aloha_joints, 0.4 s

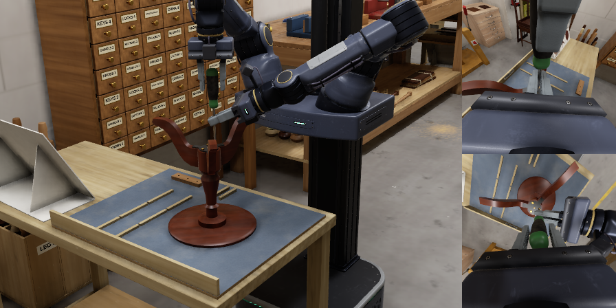R joints -18 53 28 56 -38 90 -169, 542 23 422, 0 -1 -100, -54 84 0, 41. L joints 35 51 47 108 42 10 -117, 541 22 327, 42 -80 -42, -88 -47 0, 5. Torso joints 577. Base. Camera 1725 1027 848, -72 -58 -37, -62 79 -3
[0.607, 0.897, 0.826, 1.878, 0.741, 0.174, -2.040, 0.05, -0.318, 0.918, 0.490, 0.984, -0.658, 1.568, -2.949, 0.37, 0.577, 0.000, 0.000, 0.000]

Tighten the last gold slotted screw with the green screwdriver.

[0.609, 0.899, 0.829, 1.878, 0.740, 0.172, -2.043, 0.00, -0.319, 0.919, 0.489, 0.983, -0.656, 1.568, -2.945, 0.01, 0.577, 0.000, 0.000, 0.000]
